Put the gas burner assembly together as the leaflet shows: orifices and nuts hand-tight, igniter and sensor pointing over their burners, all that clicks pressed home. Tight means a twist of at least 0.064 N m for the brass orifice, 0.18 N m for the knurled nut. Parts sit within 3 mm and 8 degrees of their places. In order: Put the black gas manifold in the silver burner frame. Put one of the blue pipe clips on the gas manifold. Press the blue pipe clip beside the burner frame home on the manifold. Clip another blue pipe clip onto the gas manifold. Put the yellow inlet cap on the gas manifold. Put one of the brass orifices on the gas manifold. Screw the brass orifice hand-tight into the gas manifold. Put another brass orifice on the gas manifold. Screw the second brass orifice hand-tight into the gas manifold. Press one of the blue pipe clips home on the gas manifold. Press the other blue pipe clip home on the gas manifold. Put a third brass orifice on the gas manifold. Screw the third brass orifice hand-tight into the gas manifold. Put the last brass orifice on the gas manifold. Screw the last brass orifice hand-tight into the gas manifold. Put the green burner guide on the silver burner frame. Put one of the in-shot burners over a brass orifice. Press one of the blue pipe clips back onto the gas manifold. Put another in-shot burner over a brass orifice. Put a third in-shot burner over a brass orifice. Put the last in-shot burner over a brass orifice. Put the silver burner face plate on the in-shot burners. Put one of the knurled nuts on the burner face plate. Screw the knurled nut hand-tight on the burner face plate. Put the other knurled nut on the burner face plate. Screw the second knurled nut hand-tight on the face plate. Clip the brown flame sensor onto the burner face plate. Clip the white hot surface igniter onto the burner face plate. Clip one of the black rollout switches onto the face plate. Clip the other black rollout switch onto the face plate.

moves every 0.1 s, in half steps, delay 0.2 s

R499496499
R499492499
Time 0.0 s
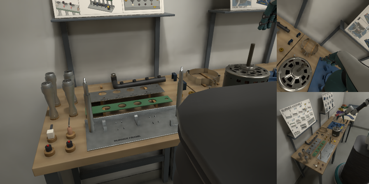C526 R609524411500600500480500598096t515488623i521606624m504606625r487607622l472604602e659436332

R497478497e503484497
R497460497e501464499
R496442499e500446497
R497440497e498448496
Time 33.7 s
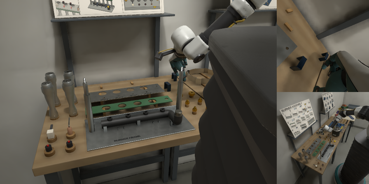C526 R544580455531594509472500596030t515515624i515579625m506543574r490540566l479539560e590482394

hold
R497494497499500501500
hold
hold
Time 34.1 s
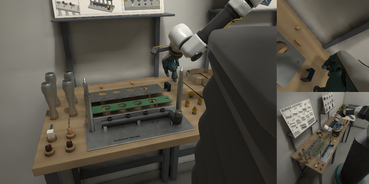C526 R535580453520598507467500594030t515515624i515579625m506543574r490540566l479539560e589482394

hold
R486502495501498499500
R472510492501496499500
R474520492
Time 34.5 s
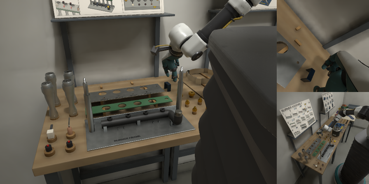C526 R535580453520598506467500594030t515515624i515579625m506543574r490540566l479539560e589481395

R487526496501498501500
R499528499
R499526499
R499518499
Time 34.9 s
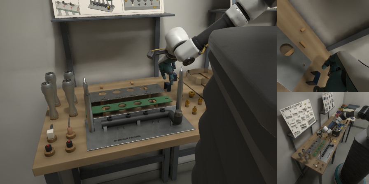C526 R531584453520598507465500594030t515515624i515579625m506543574r490540566l479539560e589492389

R498512496
hold
hold
R499496499
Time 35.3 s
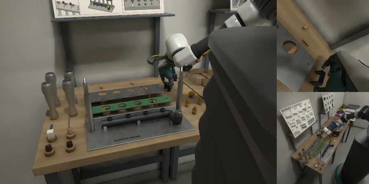C526 R531589453519598507465500594030t515515624i515579625m506543574r490540566l479539560e588499385

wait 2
Rt500503500i500497500
R499496499t500509499i500492499m500500498r500500498l500500499
Rt500505500i500495500m500501500r500499500l501500500
Rt500504500i500496500r500500501
Rt500502501i500497501r500500501l500500501
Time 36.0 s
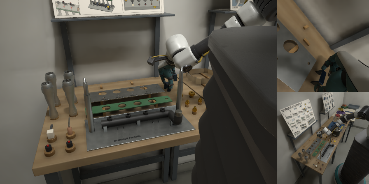C526 R531589452519598508465499594023t515520624i515573625m506543573r490540565l478539559e587499385

Rt500503500i500496500m500500501
Rt500503500i500495500
Rt500499500i500497500
R499496499t501508498i501492498m500500499r500500499l501500499
Rt501517496i502484495m500500497r500500497l501500497
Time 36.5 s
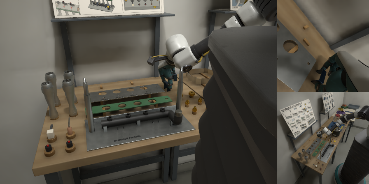C526 R531589453519598508465499594019t515523624i515570626m506544574r490540566l478539560e587499385

Rt502524493i503478493
Rm500500497r500500497l501500497
Rm500500497r500500497l501501497
R499492499t502522494m500500497
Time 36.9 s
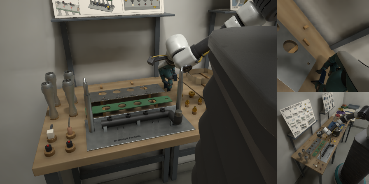C526 R531589453519598508465499594016t515524624i516568625m506544571r490540563l479539557e587499385

R494472494m500500497r500500497l500500498
R487450485m500500497l500500498
R467434460m500500497r500501497l500500498
R449432435
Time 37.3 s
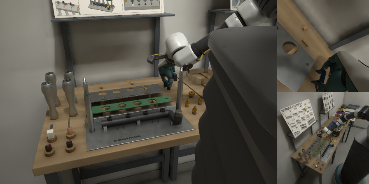C526 R530586452519598508465499594016t515525624i516568625m506544567r490540560l479539554e588498386

R436436417m500501497r500501498l500501498
R431442410499502499500
R429452407
R429460404499502499500t503522494r499501499l500501499
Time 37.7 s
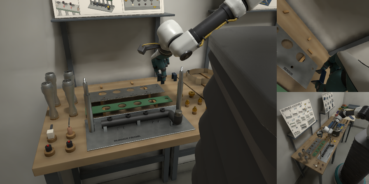C526 R522576442519598508465499594016t515525624i516568625m506544564r490541557l479540552e588485394

R430470400499504499500
R430478397
R430492394500504500500r500502499
R430504394500504500500
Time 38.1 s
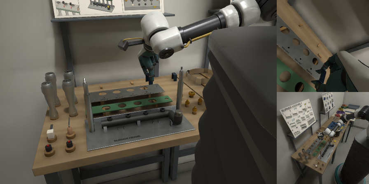C526 R507567422520598507467500595016t515525624i516568625m506545563r490542556l478541551e586499386

R431518395500506500500
R434526398
R437536401500504500500
R443540407500504500500
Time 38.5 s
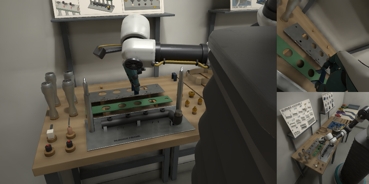C526 R494569402520598506470500596016t516525624i516568625m506545563r490543555l478542550e572526359

R453542422500504500500
R465538441
R481524468500502500500
hold
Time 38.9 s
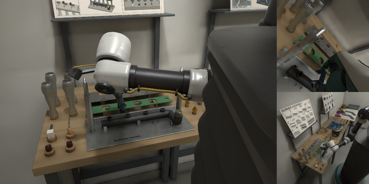C526 R484577385520598506473500596016t516525624i516568625m506545563r490543555l478542550e558535335

R499498499
hold
hold
hold
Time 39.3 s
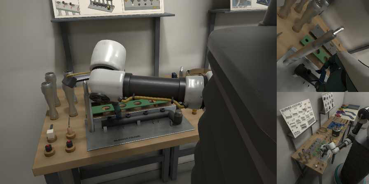C526 R482579383520598506473500596016t516525624i516568625m506545563r490543555l478541550e555535331

R503518497499500501500
R506536497
R507540498
R503524497
R500510497
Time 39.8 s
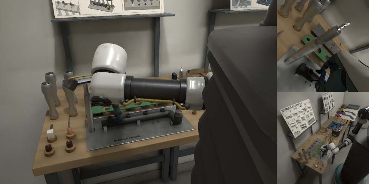C526 R482582382520598505473501596016t516525624i516568625m506545563r490543555l478541550e556535331

hold
hold
hold
R500498500501502501500
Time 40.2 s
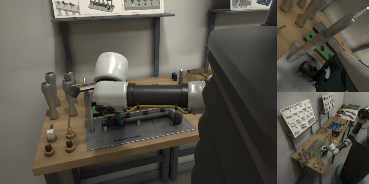C526 R483586382520598505473501596016t516525624i516568625m506545563r490543555l478542550e556535330

R500500500
R500502497501502501500
R500502497
R500502497
R499502499
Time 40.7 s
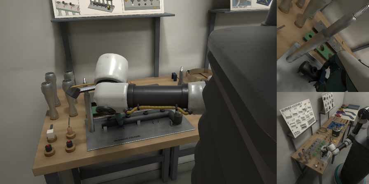C526 R483587382519598505474500597016t516525624i516568625m506545563r490543555l478542550e556536330

R499504499
R499504499
R500506497
R499508499
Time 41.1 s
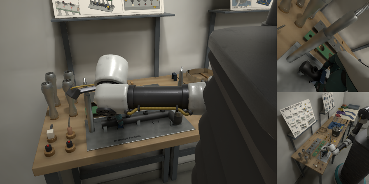C526 R483587382519598506475499597016t515525624i516568625m506545563r490543555l478541550e556536330

hold
R499498499500500500500
Rt505522494
hold
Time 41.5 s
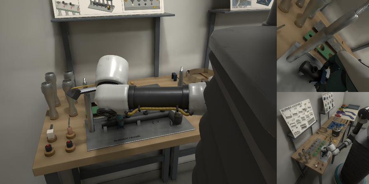C526 R483587382518598506475499597016t514525624i516568625m506545563r490543555l478542550e556535330

hold
hold
hold
R500496497
R500494497
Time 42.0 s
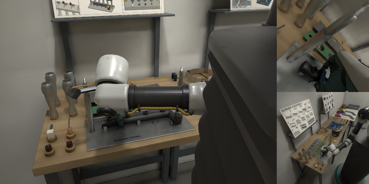C526 R483587382518598506475499597017t516525624i516568625m506545563r490543555l478541550e557536330

hold
hold
R499496499
hold
